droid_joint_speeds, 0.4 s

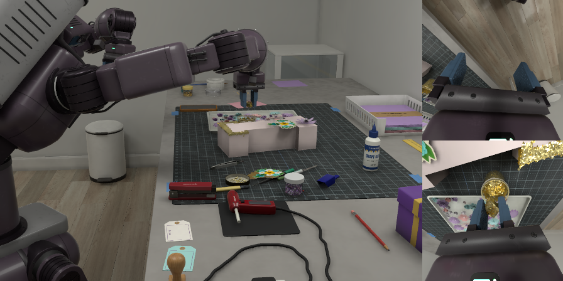R joints -35 135 79 84 105 -82 -21, 792 -333 123, 0 0 -100, -81 58 0, 24. L joints 138 43 -60 124 -64 98 -64, 494 -29 221, -19 0 -98, 0 100 0, 94. Torso joints 31. Camera -478 -1298 514, 71 63 -31, 66 -75 -1

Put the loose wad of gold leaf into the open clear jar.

[-0.02, 0.00, -0.02, 0.02, -0.01, 0.05, 0.02, 0.76, 0.00, 0.00, 0.00, 0.00, 0.00, 0.00, 0.00, 0.00, 0.000]
